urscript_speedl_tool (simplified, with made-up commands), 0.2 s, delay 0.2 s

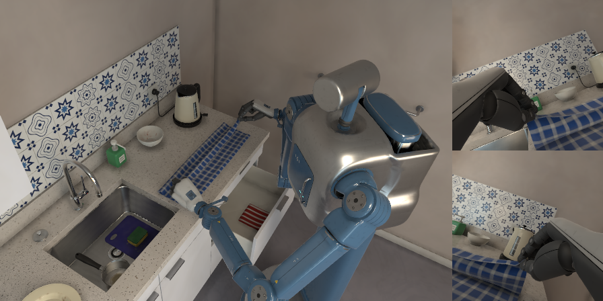R 150 1388 1767, -79 61 3, -57 -75 33, 0, tips 22 60 176, 34 70 177, 8 69 177, -15 61 80, -31 59 72. L -163 1391 1228, -45 60 67, 55 77 -32, 0, tips 21 -59 176, 34 -68 177, 9 -69 178, -14 -61 79, -31 -59 72. Camera 2432, 3 68 73, 100 -5 0

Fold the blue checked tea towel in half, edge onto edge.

right: speedl(in_tool([-0.008, 0.186, 0.015, 0.11, 0.01, 0.04]), a=5)
right: rq_move(255)
right: set_thumb([0.000, 0.000, 0.000])
right: set_index([0.000, 0.000, 0.000])
right: set_middle([0.000, 0.000, 0.000])
right: set_ring([0.000, 0.000, 0.000])
right: set_little([0.000, 0.000, 0.000])
left: speedl(in_tool([-0.011, -0.181, 0.018, -0.10, 0.00, -0.03]), a=5)
left: rq_move(255)
left: set_thumb([0.000, 0.000, 0.000])
left: set_index([0.000, 0.000, 0.000])
left: set_middle([0.000, 0.000, 0.000])
left: set_ring([0.000, 0.000, 0.000])
left: set_little([0.000, 0.000, 0.000])
